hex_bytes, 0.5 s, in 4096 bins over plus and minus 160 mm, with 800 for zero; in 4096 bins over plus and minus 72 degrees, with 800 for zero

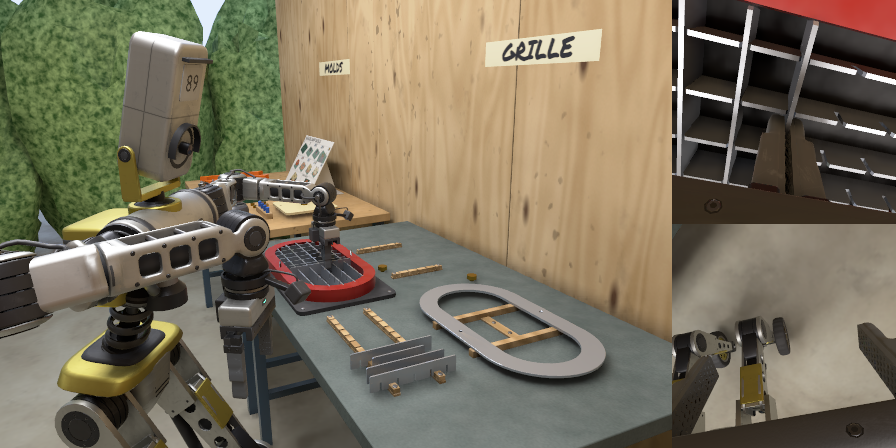R -139 413 703, 0 100 0, -18 0 -98, 110. L -47 523 1453, 0 100 0, 38 0 -93, 2. Base. Camera 569, -1 27 96, 100 4 0

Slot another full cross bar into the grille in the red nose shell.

8008008008008008000007FE802857800800800CED800800800
